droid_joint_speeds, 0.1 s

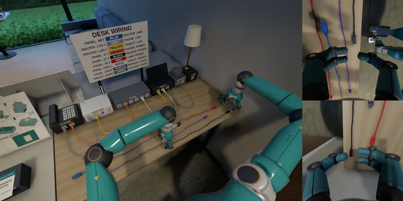R joints 85 115 -63 82 110 -86 -13, 424 -608 79, -1 0 -100, 100 10 -1, 21, tips 0 -20 129, 12 18 130, -12 18 131. L joints 128 24 -72 88 98 -94 87, 428 -116 75, -1 0 -100, -100 9 1, 21, tips 0 20 130, 12 -18 131, -12 -18 131. Torso joints 335. Base. Camera 164 110 754, 61 -33 -72, -50 -87 -1

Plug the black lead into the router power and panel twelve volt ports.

[-0.15, -0.03, -0.18, -0.27, 0.15, 0.22, -0.05, 0.84, 0.000, 0.000, 0.000, 0.000, 0.000, 0.000, 0.000, 0.000, 0.000, -0.05, -0.17, -0.08, -0.08, -0.10, 0.11, 0.30, 0.84, 0.000, 0.000, 0.000, 0.000, 0.000, 0.000, 0.000, 0.000, 0.000, 0.000, 0.000, 0.000, 0.00]
